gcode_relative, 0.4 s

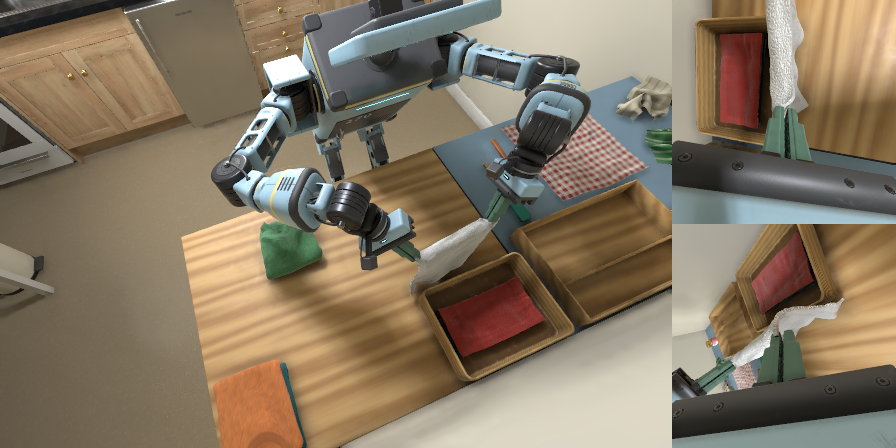R 646 -150 1046, 42 55 -72, -14 -74 -66, 2. L 626 69 1039, 27 -32 -91, -94 13 -32, 2. Base. Camera 847 -376 1704, -45 13 -88, 36 93 -5

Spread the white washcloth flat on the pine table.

T1 G91 G1 X2.6 Y-0.1 Z9.8 A-0.6 B-0.1 C-2.9 S0.0
T2 G91 G1 X22.1 Y5.4 Z13.2 A0.5 B-2.4 C-2.4 S0.0
